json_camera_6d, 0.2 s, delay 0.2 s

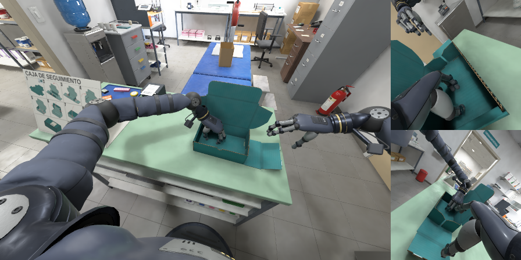R 329 35 503, -36 52 77, -88 -47 -10, 96, tips 16 -9 124, 24 105 125, 6 106 125, -10 40 68, -21 39 61. L 83 47 654, 0 65 76, -95 -23 20, 40, tips 16 -20 125, 24 -73 125, 6 -76 126, -10 -40 67, -21 -39 60. Base. Head 16 49. Camera 537, 0 -66 -75
{"right": {"position": [0.329, 0.035, 0.503], "rotation": [-0.309, 0.711, -0.632, -0.878, -0.468, -0.097], "gripper": 0.096, "thumb": [0.016, -0.009, 0.124], "index": [0.024, 0.105, 0.125], "middle": [0.006, 0.106, 0.125], "ring": [-0.010, 0.040, 0.068], "little": [-0.021, 0.039, 0.061]}, "left": {"position": [0.083, 0.047, 0.654], "rotation": [-0.306, 0.720, -0.623, -0.952, -0.231, 0.201], "gripper": 0.040, "thumb": [0.016, -0.020, 0.125], "index": [0.024, -0.073, 0.125], "middle": [0.006, -0.076, 0.126], "ring": [-0.010, -0.040, 0.067], "little": [-0.021, -0.039, 0.060]}, "base": [0.000, 0.000, 0.000], "head": [0.287, 0.847]}

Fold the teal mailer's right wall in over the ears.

{"right": {"position": [0.353, 0.052, 0.524], "rotation": [-0.308, 0.705, -0.638, -0.852, -0.503, -0.145], "gripper": 0.059, "thumb": [0.015, 0.009, 0.124], "index": [0.024, 0.083, 0.125], "middle": [0.006, 0.084, 0.125], "ring": [-0.010, 0.040, 0.066], "little": [-0.021, 0.039, 0.060]}, "left": {"position": [0.081, 0.059, 0.670], "rotation": [-0.307, 0.714, -0.629, -0.951, -0.250, 0.181], "gripper": 0.050, "thumb": [0.013, -0.018, 0.125], "index": [0.024, -0.089, 0.126], "middle": [0.006, -0.078, 0.126], "ring": [-0.010, -0.040, 0.067], "little": [-0.021, -0.039, 0.059]}, "base": [0.000, 0.000, 0.000], "head": [0.286, 0.847]}
